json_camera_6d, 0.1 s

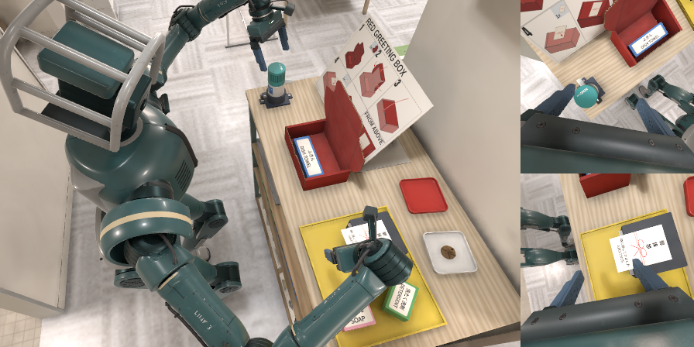R 207 179 767, -6 12 99, 98 -18 8, 88. L 44 -359 1002, 29 67 68, -58 69 -43, 110. Base. Camera 878, -2 -54 -84
{"right": {"position": [0.207, 0.179, 0.767], "rotation": [-0.190, -0.976, 0.110, 0.980, -0.182, 0.083], "gripper": 0.088}, "left": {"position": [0.044, -0.359, 1.002], "rotation": [0.759, 0.271, -0.592, -0.583, 0.689, -0.432], "gripper": 0.110}, "base": [0.000, 0.000, 0.000]}

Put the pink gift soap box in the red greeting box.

{"right": {"position": [0.214, 0.223, 0.740], "rotation": [-0.183, -0.976, 0.120, 0.981, -0.174, 0.083], "gripper": 0.092}, "left": {"position": [0.044, -0.359, 1.002], "rotation": [0.759, 0.271, -0.592, -0.582, 0.689, -0.431], "gripper": 0.110}, "base": [0.000, 0.000, 0.000]}
